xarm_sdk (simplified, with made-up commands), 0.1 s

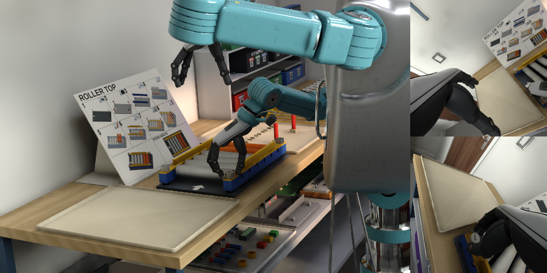R 412 -50 69, 1 0 -100, 92 39 1, 29, tips 15 25 124, 21 69 125, 4 69 125. L 412 89 336, 0 0 -100, -100 0 0, 96, tips 15 12 123, 21 -106 124, 4 -106 125. Base. Camera -131 1557 623, 34 -90 -26, -94 -33 -8
right.set_servo_cartesian([411.6, -49.7, 69.1, 179.6, 0.1, 113.2])
right.set_gripper_position(256)
right.move_thumb(15.4, 24.9, 124.3)
right.move_index(20.8, 68.6, 125.0)
right.move_middle(3.8, 69.0, 125.2)
left.set_servo_cartesian([412.2, 88.9, 336.1, 180.0, 0.0, -89.9])
left.set_gripper_position(850)
left.move_thumb(15.2, 12.0, 123.1)
left.move_index(21.2, -105.7, 124.2)
left.move_middle(4.1, -106.2, 125.3)
base.move(0.0, 0.0, 0.0)

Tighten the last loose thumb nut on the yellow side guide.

right.set_servo_cartesian([411.6, -50.4, 69.0, 179.8, -0.2, 112.6])
right.set_gripper_position(251)
right.move_thumb(15.3, 25.8, 124.3)
right.move_middle(3.8, 68.1, 125.2)
left.set_servo_cartesian([412.2, 88.7, 336.3, 180.0, 0.1, -89.9])
base.move(-0.1, -0.1, 0.0)
